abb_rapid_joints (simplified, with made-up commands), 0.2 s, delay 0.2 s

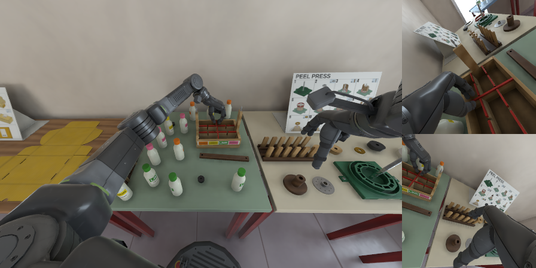R joints 138 47 -111 126 84 -74 78, 422 -157 240, 0 0 -100, 100 0 0, 96, tips 15 -12 123, 24 105 124, 6 106 125, -10 40 66, -21 39 59. L joints 80 22 -58 43 95 -76 -54, 646 157 78, -4 -7 -100, -38 92 -5, 9, tips 15 -35 125, 23 -59 126, 7 -59 125, -10 -42 58, -22 -41 52. Torso joints 270. Base. Camera 102 30 514, 67 27 -69, 35 -94 -2
T_ROB_R: MoveAbsJ [137.5,47.5,-111.5,125.8,84.2,-73.9,78.3], v10, fine, tool0;
T_ROB_R: g_MoveTo 96.0;
T_ROB_R: Set_thumb [15.1,-12.3,123.0];
T_ROB_R: Set_index [23.8,105.4,124.3];
T_ROB_R: Set_middle [6.2,106.3,125.3];
T_ROB_R: Set_ring [-9.7,40.4,65.9];
T_ROB_R: Set_little [-21.2,38.9,59.5];
T_ROB_L: MoveAbsJ [79.7,22.4,-57.9,42.9,95.5,-76.1,-53.8], v10, fine, tool0;
T_ROB_L: g_MoveTo 8.6;
T_ROB_L: Set_thumb [15.0,-35.2,124.8];
T_ROB_L: Set_index [23.4,-58.5,125.9];
T_ROB_L: Set_middle [6.7,-59.1,125.1];
T_ROB_L: Set_ring [-9.7,-41.8,58.0];
T_ROB_L: Set_little [-21.9,-41.0,52.5];
Set_torso [269.6];
Set_base [0.0,0.0,0.0];

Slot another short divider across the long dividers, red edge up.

T_ROB_R: MoveAbsJ [137.6,47.4,-111.4,125.8,84.2,-74.0,78.3], v10, fine, tool0;
T_ROB_R: Set_thumb [14.9,-12.0,123.1];
T_ROB_R: Set_index [23.1,105.6,124.3];
T_ROB_R: Set_middle [5.9,106.3,125.3];
T_ROB_R: Set_ring [-9.8,40.5,65.8];
T_ROB_R: Set_little [-20.6,39.1,59.1];
T_ROB_L: MoveAbsJ [86.5,27.3,-58.1,49.1,96.3,-81.3,-44.5], v300, fine, tool0;
T_ROB_L: g_MoveTo 15.6;
T_ROB_L: Set_thumb [15.1,-32.3,124.8];
T_ROB_L: Set_index [23.3,-62.0,126.0];
T_ROB_L: Set_middle [6.7,-61.6,125.2];
T_ROB_L: Set_ring [-9.6,-41.3,63.5];
T_ROB_L: Set_little [-21.8,-40.3,56.2];
